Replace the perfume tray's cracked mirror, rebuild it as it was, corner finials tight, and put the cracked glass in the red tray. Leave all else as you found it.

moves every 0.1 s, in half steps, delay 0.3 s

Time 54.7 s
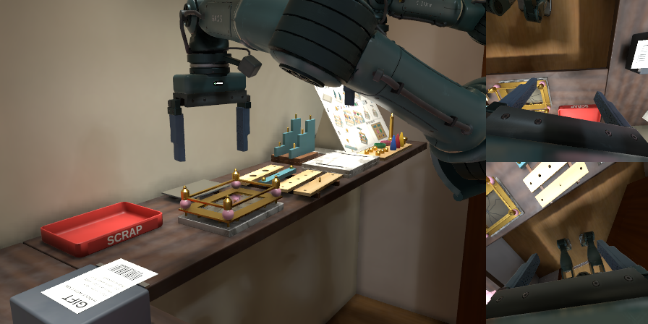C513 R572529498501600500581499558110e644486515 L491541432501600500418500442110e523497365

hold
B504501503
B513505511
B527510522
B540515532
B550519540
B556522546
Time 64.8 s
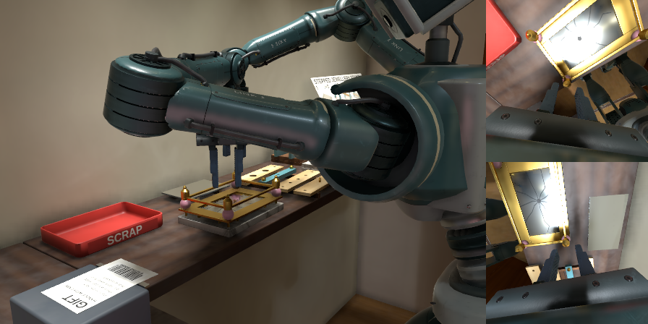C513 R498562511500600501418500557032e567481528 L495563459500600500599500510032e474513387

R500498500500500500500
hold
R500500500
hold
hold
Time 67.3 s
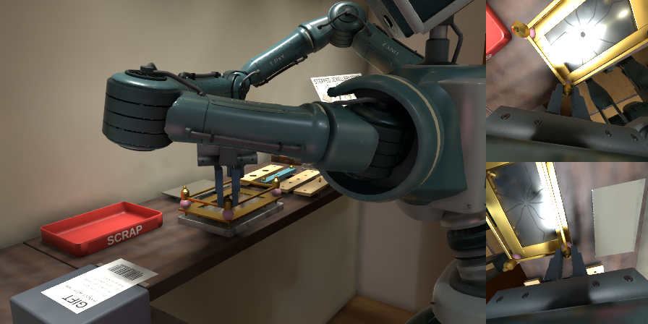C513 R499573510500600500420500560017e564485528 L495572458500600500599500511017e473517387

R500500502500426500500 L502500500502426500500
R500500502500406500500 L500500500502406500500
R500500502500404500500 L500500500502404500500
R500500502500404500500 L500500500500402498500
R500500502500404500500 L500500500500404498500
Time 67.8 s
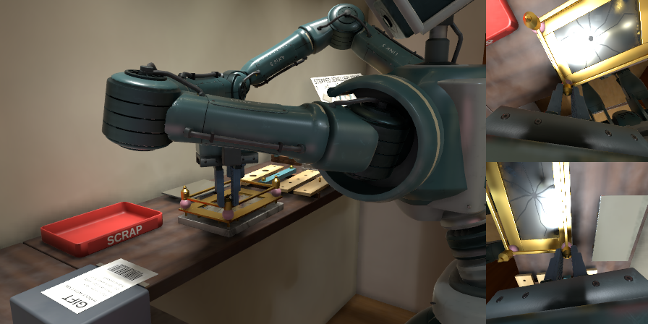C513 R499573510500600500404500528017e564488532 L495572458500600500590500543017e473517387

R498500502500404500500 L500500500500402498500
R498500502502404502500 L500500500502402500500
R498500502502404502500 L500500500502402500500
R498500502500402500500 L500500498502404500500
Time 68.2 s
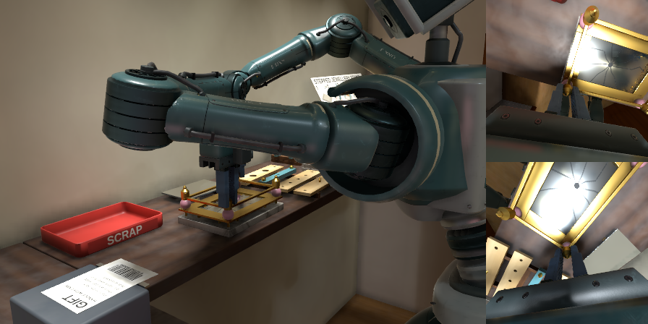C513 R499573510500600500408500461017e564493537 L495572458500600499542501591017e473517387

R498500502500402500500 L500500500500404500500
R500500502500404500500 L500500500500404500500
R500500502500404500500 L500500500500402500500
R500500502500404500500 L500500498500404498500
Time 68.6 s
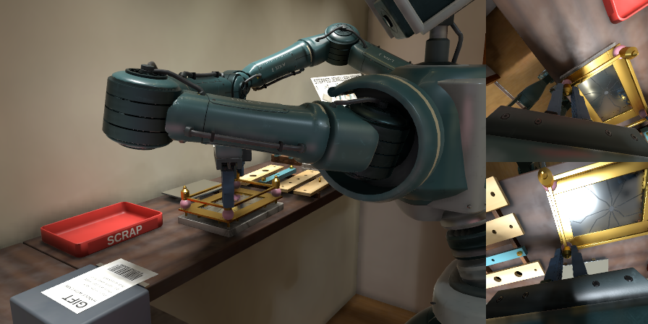C513 R499573510501600500455500411017e564498541 L495572458500600500474500596017e473517387

R500500502500404500500 L500500498502404498500
R500500502500404500500 L500500498500404500500
R500500502502404500500 L500500500500402500500
R500500502502404502500 L500500500500402500500
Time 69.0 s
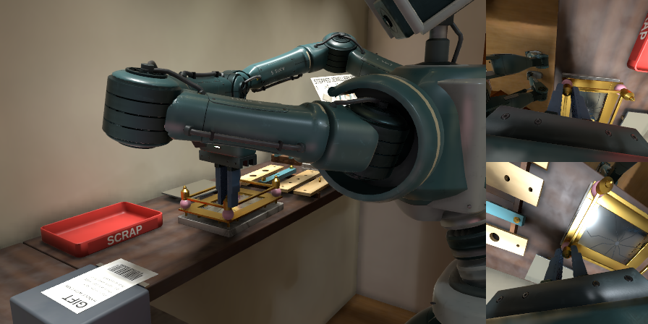C513 R499573510501600500522500402017e564502544 L495572458500600500418500557017e473517387

R500500502500404502500 L500500500500404500500
R500502500500402500500 L502500500500404500500
R500502500500404500500 L502500500502404500500
R500502500500404500500 L502500500502404500500
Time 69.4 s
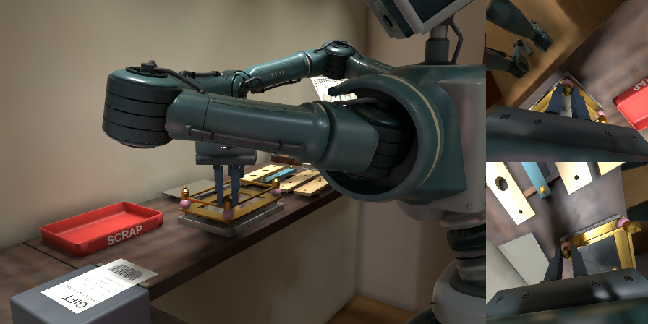C513 R499573510500600500579500439017e564506546 L495572458500600500400500491017e473516387

R500502500500402500500 L502500500502402498500
R500502500502404500500 L502500500500404498500
R500502502502402500500 L502500500502402498500
R500502502500402500500 L502500500502404498500
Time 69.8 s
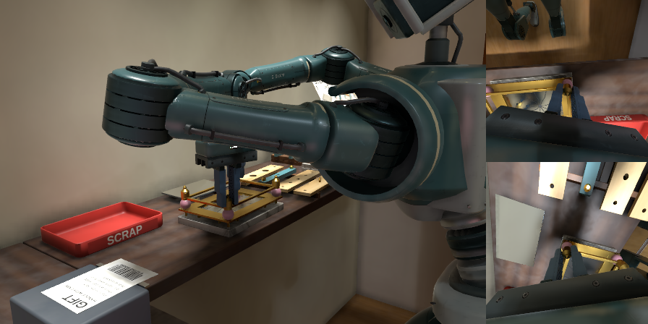C513 R498573510500600500600500504017e563510548 L495572458500600500429500430017e473516387

R502502502500404500500 L502500500502404500500
R502502502500404500500 L502500500500404500500
R502502502500402500500 L502500500500402500500
R502500502502402500500 L500500502502402500500
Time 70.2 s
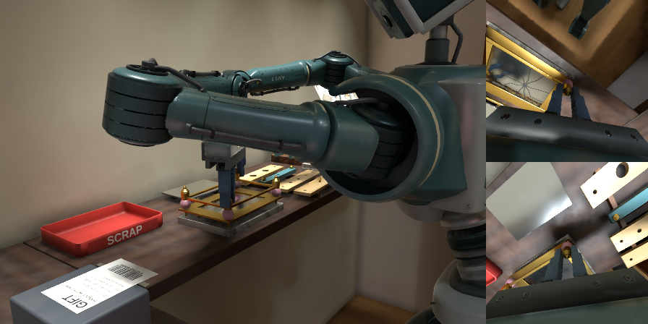C513 R498573510500600500574500567017e563513549 L495572458500600500490500400017e473516387

R500500500502406500500 L500500502502406498500
R502500502500434500500 L500500502502434500500
R502500502500472500500 L500500502502472500500
L500500502500494500500
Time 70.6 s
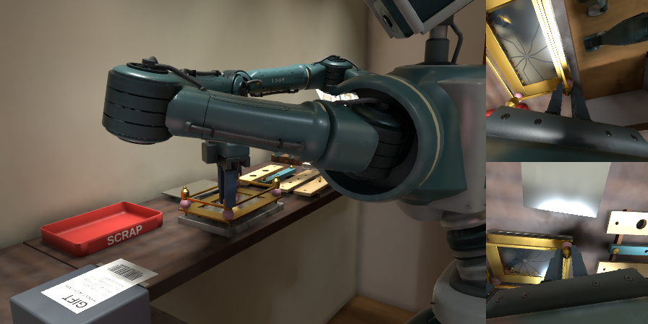C513 R498573510499600500514500599017e563516549 L495572458500600499556500417017e473515387

hold
hold
R500500500500500500500
hold
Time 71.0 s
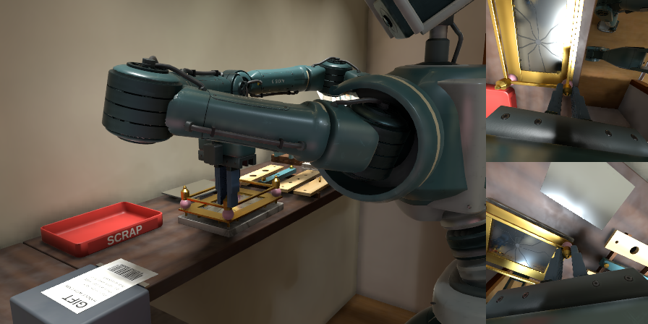C513 R498573510499600500493500600017e563517550 L495572458500600499572500431017e473515387

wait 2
R500500502500504500510 L500500502500504500510
R502502502500516498509 L502500502502516500509
R502502502502536498500 L502500502500536500500
R502502498500568498500 L500500500500568500500
R500500498500596500500 L500500500500596500500
R500500500500612500500 L500500500500612500500e500504500
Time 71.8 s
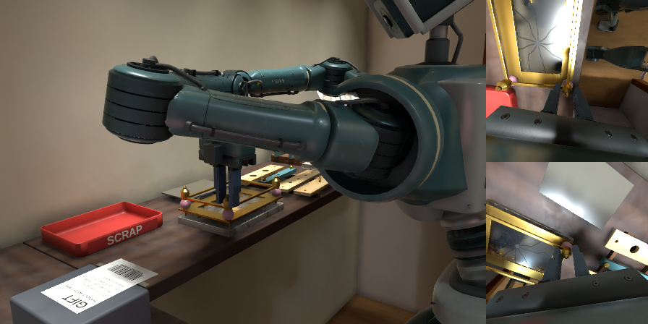C513 R498573510500600500501500600026e563516549 L495572459500600500567500426026e473515387

R500498500500614500500 L500500500500614502500
R500500500500616500500 L500500500500614502500
R500500500500614502500e502480496 L500502500498614502500
R500500500500614502500 L500500500498616502500
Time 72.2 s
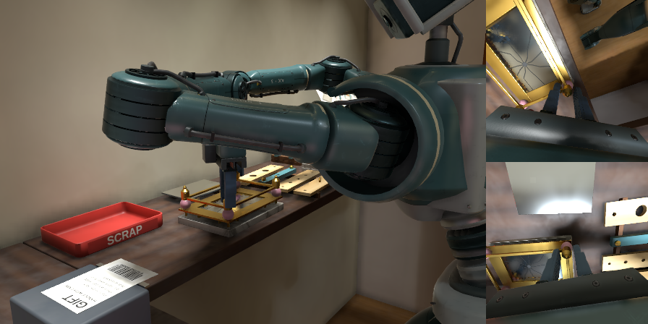C513 R499573510501600500564499577026e563515549 L495572459500600500505500400026e473517387

R502498500500616500500 L500500500498616500500
R500500500500614500500 L500500500500614500500e500506498
R498500500500616500500 L498500500500616500500
R500500500500616500500 L500500498500616502500
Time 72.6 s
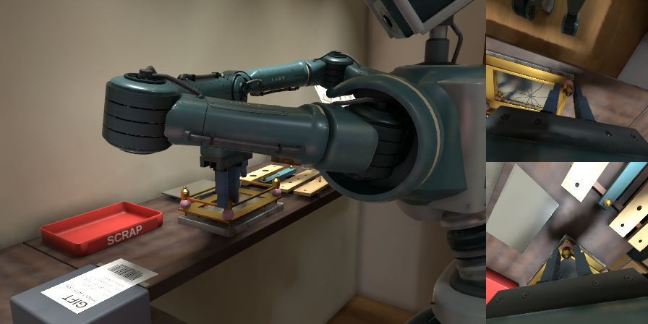C513 R499573510500600501600500506026e563511548 L496572459500600500430500429026e472519387

R500500498500616500500 L500500500498616502500
R500500498500614502500 L500500500498614502500e498502502
R500500500500616502500 L500500500498614500500
R500500500500614500500e503478492 L500500500500614500500
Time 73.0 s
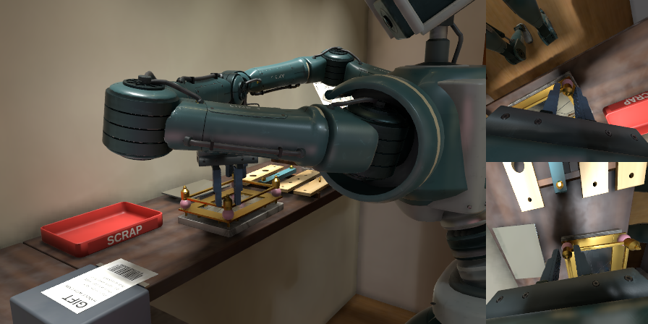C513 R499573510501600500572500431026e563509547 L495572458500600501400500503026e472521387

R500500500500616500500 L500500500500616500500
R500500500500614500500 L500500500500614502500
R500498500500614500500 L500500500500616502500e500502502
R500500500500616500500 L500500500500616502500
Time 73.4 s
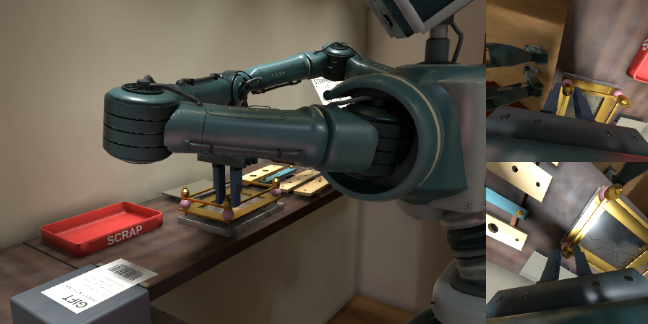C513 R499573510501600500498500400026e564504545 L495572458500600500434500575026e472522387

R500500500500616500500 L500500500500614502500
R500500500500614500500e502472482 L500500500498616502500
R500498500500614502500 L500500500498616500500
R500498498500614502500 L500500500500614500500e500504498
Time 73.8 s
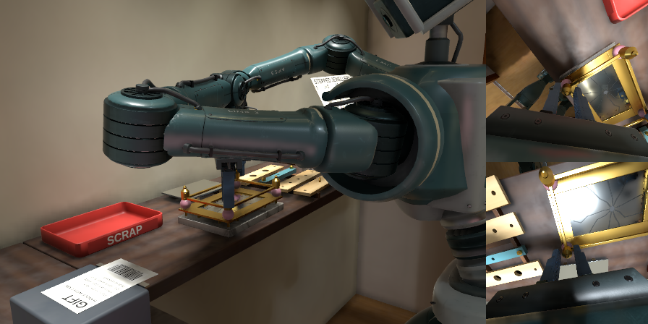C513 R499573510501600500425501434026e564500543 L495572458500600501510499599026e472523387

R500500498500616500500 L500500500500614500500
R500500500500616500500 L500500500500616502500
R500500500500604500483 L500502500500604502483
R500500500500554500500 L500500500500554500500
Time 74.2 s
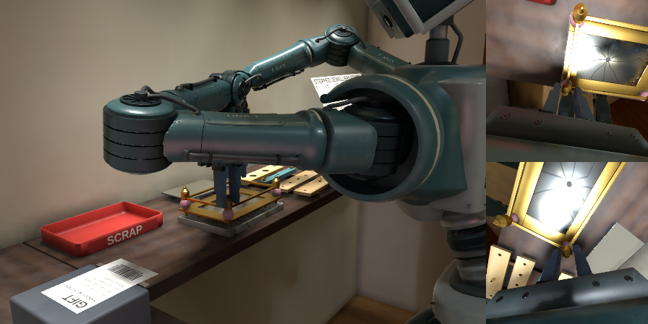C513 R499573510500600501400500509026e564494539 L495572458500600500580500560026e472525388

R500500500500494500500 L500500500500494500500e500496498
R500500500500436500500 L502500500500438500500e502486502
R500500500500402500500 L502500500500404500500
R500500500500388498500 L502500500500388498500
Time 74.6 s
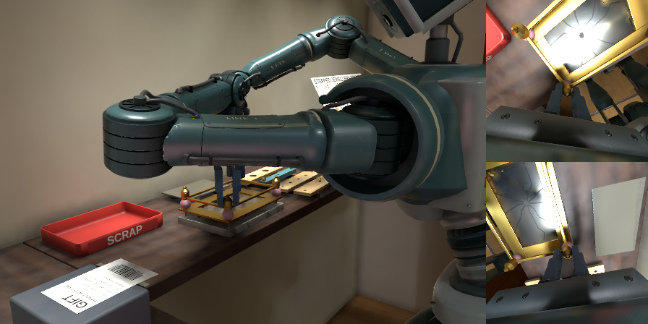C513 R498573510500600501420500560017e564492537 L495572458500600500599500511017e471526388

R500500500500384498500 L502500500502382498500
R500500500500386500500 L502500500502382498500
R500500500500386500500 L502500502502384498500e502488502
R500500500500386500500 L502500502502386498500
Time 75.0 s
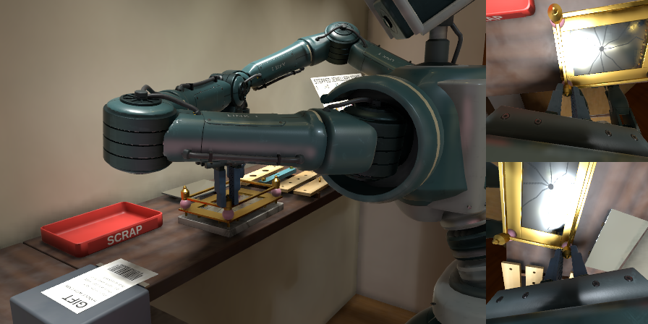C513 R499573510500600501400501495017e564497541 L495572458499600500571500570017e472524388

R500502500500386498500e499520512 L502500502502386498500
R500502500500384498500 L502500502502384498500
R500502500500386500500 L502500502502384498500
R500502500500386500500 L502500502504384498500e504490496
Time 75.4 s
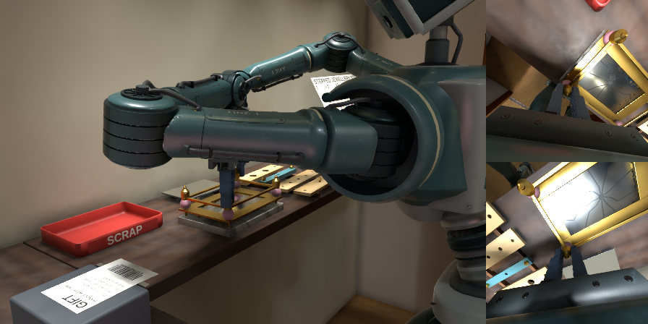C513 R499573510500600501435501424017e564502544 L495572458499600500497500600017e472522388

R500502500500384500500 L502500502504384498500
R500502500500384500500e499516506 L502500502502384498500
R500502500500386498500 L502500502502386498500
R500502500500386498500 L502500502502386500500
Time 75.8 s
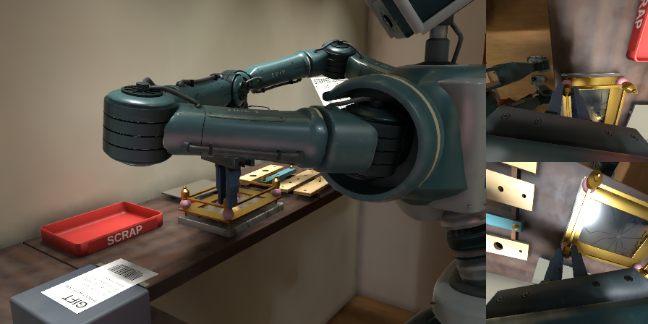C513 R499573510500600500512500401017e564507546 L495572458500600500424500565017e472521387

R500502500500386500500 L502500502502386500500
R500502500500386500500 L502500502502386498500e502490500
R500502500500386500500 L500500502502384498500
R502502500500386500500 L500500502502384498500
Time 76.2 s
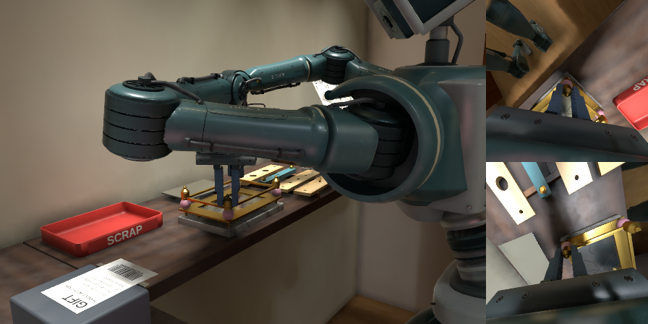C513 R498573510500600501581500442017e563510548 L495572458500600500401500489017e472520387

R502502500500386500500 L500500502502384498500
R502502500500384498500e500510502 L500500502502386500500e502490498
R502502500500384498500 L500500502502384500500
R502502500500384498500 L500500502502384500500
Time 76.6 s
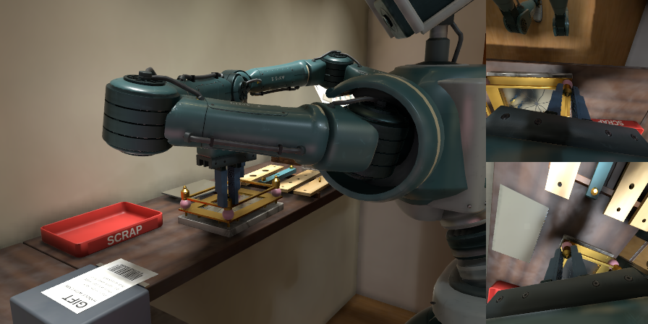C513 R498573510500600500598500519017e563513549 L495572458500600500440500420017e472519387

R502502500500384498500 L500500502502384500500e502490496
R502504502500386498500 L500500502502386500500
R502504502502392498500 L500500502502392500500
R502504502502430498500 L500500500502430500500
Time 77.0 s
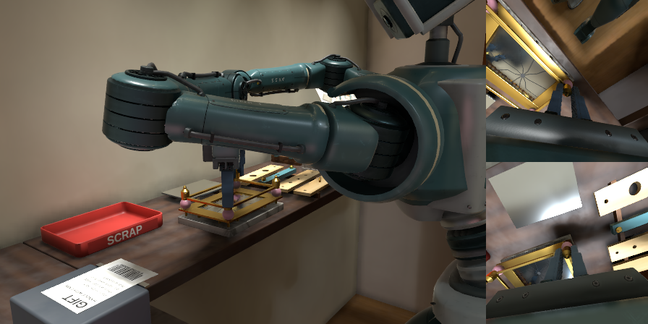C513 R498573510500600500553500585017e563516549 L495572458500600499519499402017e473516387

hold
L500500500502496500500
hold
R500500500500500500500
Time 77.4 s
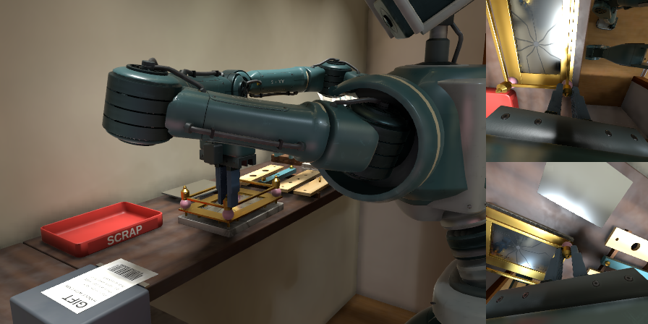C513 R498573510500600500494500600017e563518549 L495572458500600499572500431017e473516387

hold
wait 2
R502502502500516500510 L500500500502516500510
R502502502500536500509 L500500500502536502509
R502502502500570498500 L500500500500568502500
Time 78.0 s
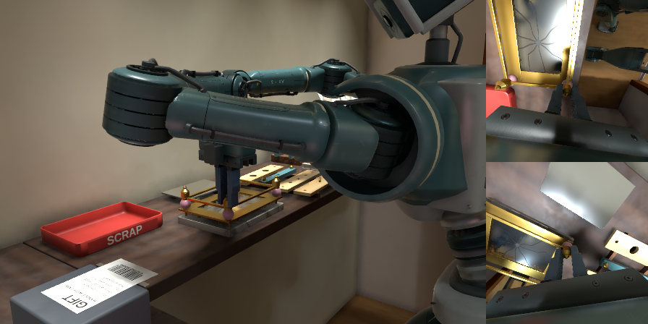C513 R498573510500600500493500600017e563518549 L495572458500600500572500431017e473516387

R500500500500598500500 L500500500500596502500
R500500500500612500500 L500500500500612500500
R500500500500616500500 L500500500498616500500e498504500
R500498500500614500500 L500500500498614502500
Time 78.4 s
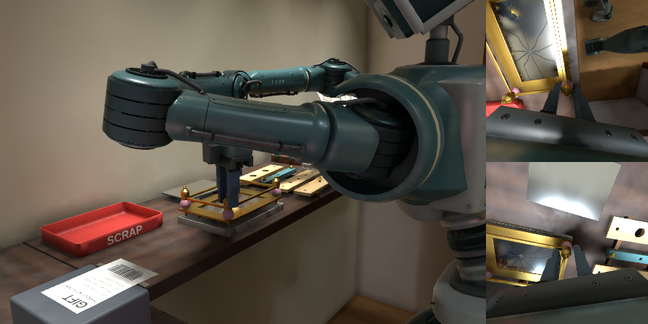C513 R499573510500600500537500593026e563517549 L495572458500600500535501406026e473517387

R500500498500614500500 L500500502500616502500
R500500498500616500500e502482496 L500500500500616500500
R500500500500616500500 L500500500498614500500
R500498500500616502500 L500500500498614502500e498504502
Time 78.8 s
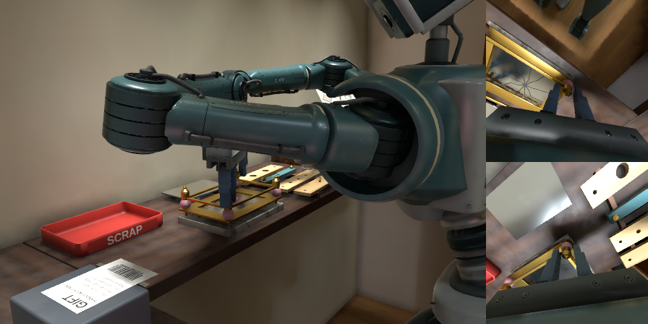C513 R499573510501600500593499536026e563515549 L496572458500600500455500411026e472519387

R500500500500614502500 L500500500500616502500
R500500500500614500500 L500500500500616500500
R500500500500616500500 L500502500498614500500e498506500
R500500500500616500500 L500500500500616502500
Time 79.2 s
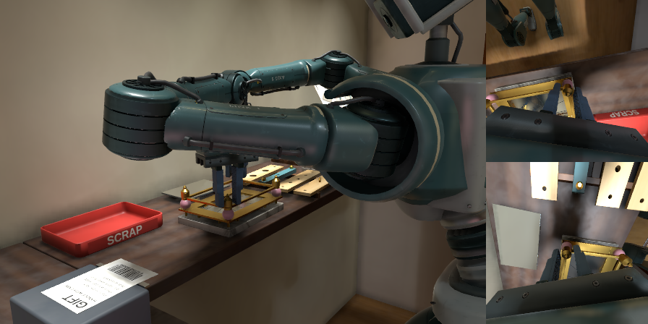C513 R499573510500600500590500456026e563511548 L495572458500600501404500472026e472520387

R500500500500614500500 L500498500500614502500
R500500498500616500500e501478490 L500500500500616502500e500504500
R500500500500616500500 L500502500498616502500
R500500500500614500500 L500500500498616502500
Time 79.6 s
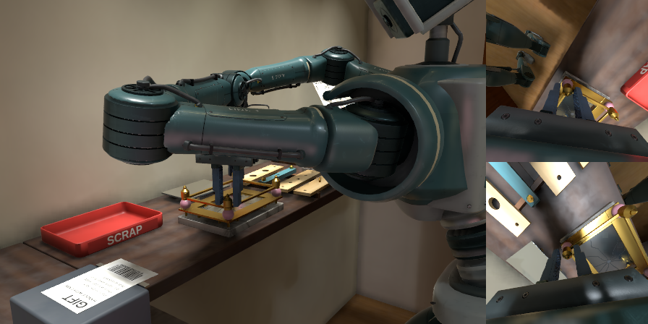C513 R499573510500600500529500404026e564508547 L495572458500600501414500551026e472522387

R500500500500614500500 L500500500498614500500
R498500500500616500500 L500500500500614500500e500504500
R500498500500614500500 L500500500500614500500
R500498500500614502500 L500500500500614502500
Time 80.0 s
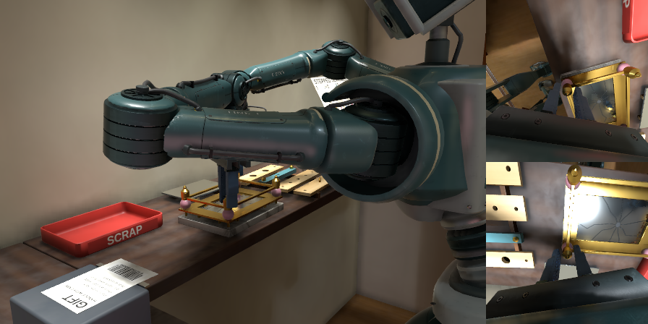C513 R499573510501600500449501414026e564504545 L495572458500600500480500598026e472524388

R500500500500614500500e502472484 L500500500500614502500
R500500498500616500500 L500500500500616502500
R500500498500614500500 L500500500500614500500e500504500
R500500500500614500500 L500500500498614500500
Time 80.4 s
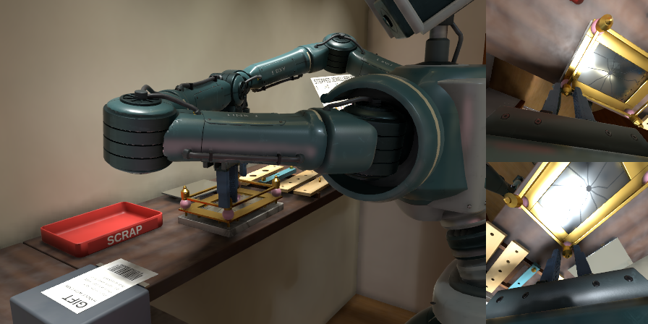C513 R499573510500600500402500479026e564499543 L495572458500600500558500581026e472525388

R500500500500604500483 L500500500500606502483
R500500500500552500500 L500500500500554500500
R500500500500494500500 L500500500500494500500
R500500500500438500500 L502500500500436500500e500492498
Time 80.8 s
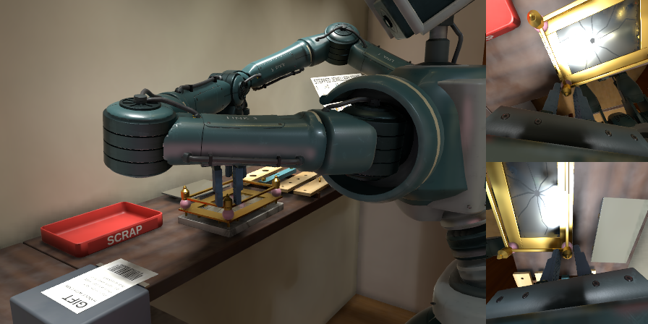C513 R499573510500600501417500555019e564494539 L495572458500600500599500516021e471526388

R500500500500402500500 L502500500500402498500
R500500500500386500500 L502500500500386498500
R500500500500386500500 L502500500502384498500e502492496
R500500500500386498500 L502500500502384498500
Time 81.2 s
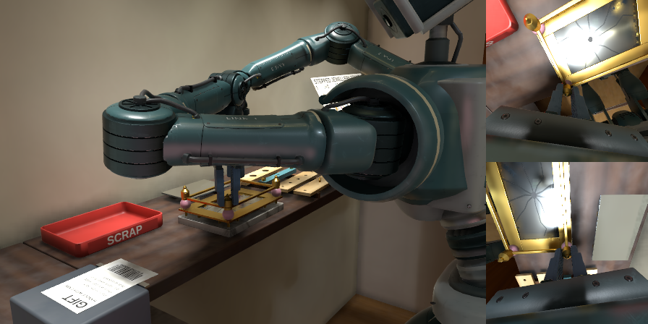C513 R499573510500600501403500526016e564496540 L495572458500600500589500545017e471525388

R500500500500386498500 L502500500502384498500
R500500500500384500500 L502500500502384498500e502494498
R500500500500386500500 L502500502502384498500
R500500500500386500500 L502500502502384498500
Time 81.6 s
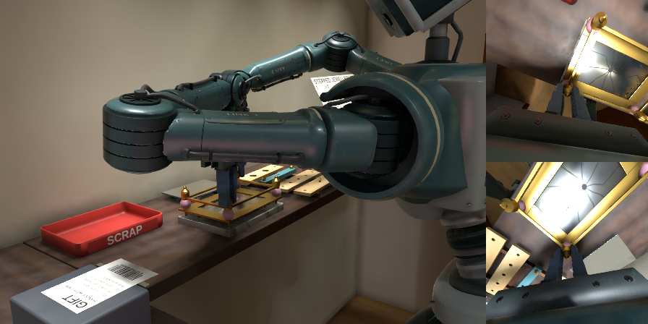C513 R498573510500600501415501447016e564501544 L495572458500600500527500596017e472524387

R500500500500386500500 L502500502502386498500e502490498
R500500500500386500500 L502500502502386498500
R500500500500384498500e498514504 L502500502502384498500
R500500500500384498500 L502500502502384498500
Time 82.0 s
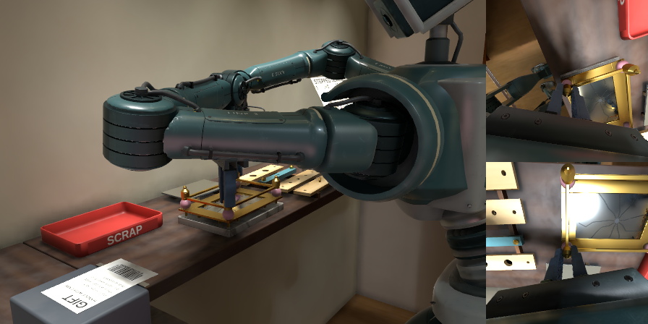C513 R498573510500600500481500402016e564506546 L495572458500600500448500585017e472523387

R500502500500384500500 L502500502502386498500
R500502500500386500500 L502500502502386500500e502490498
R502502500500386500500 L502500502502384500500
R502502500500386500500 L500502502502384498500
